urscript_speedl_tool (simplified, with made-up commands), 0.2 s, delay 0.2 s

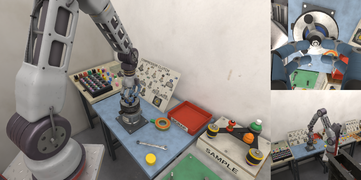R -51 501 666, -1 100 1, 63 0 78, 20, tips 18 -18 131, 18 18 131, -18 18 131, -18 -18 131. Base. Camera 709, -3 56 83, 100 6 0

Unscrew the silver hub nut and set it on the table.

speedl(in_tool([0.007, -0.037, 0.000, -0.01, 0.01, 2.18]), a=5)
rq_move(214)
set_thumb([0.000, 0.000, 0.000])
set_index([0.000, 0.000, 0.000])
set_middle([0.000, 0.000, 0.000])
set_ring([0.000, 0.000, 0.000])
set_base([0.000, 0.000, 0.00])
